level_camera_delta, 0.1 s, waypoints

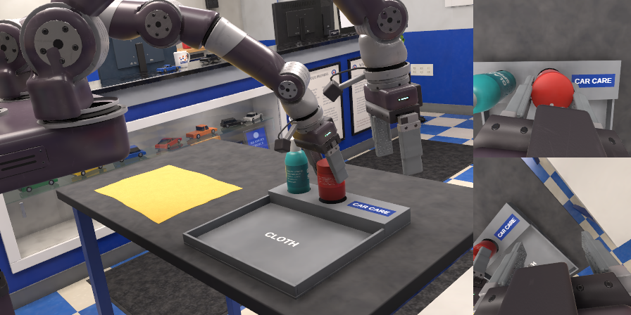R 235 261 759, 9 100 2, 13 1 -99, 94. L 159 353 979, 31 94 17, 49 0 -87, 58. Base. Camera 451, -4 29 96, 99 12 0

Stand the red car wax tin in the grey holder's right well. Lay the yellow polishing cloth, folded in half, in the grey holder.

R500500500500500500499 L500512500500500500491 B501500500
